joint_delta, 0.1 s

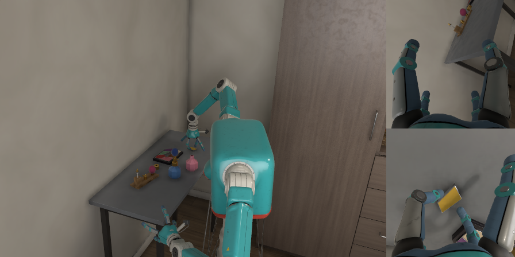R joints 28 113 -75 99 113 -41 -63, 234 -654 26, -1 -1 -100, 65 76 -1, 38, tips 0 -26 124, 96 0 108, 0 25 123, -96 0 108. L joints 4 64 -47 123 25 14 89, 345 167 74, 53 -84 -7, -82 -50 -28, 126, tips 0 73 123, 73 0 123, 0 -73 123, -73 0 123. Torso joints 394. Base. Camera 172 1425 1098, 3 -91 -41, -100 -4 2

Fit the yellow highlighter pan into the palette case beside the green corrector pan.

R496489497493494507503491t500505500i500500500m500495500r500500500
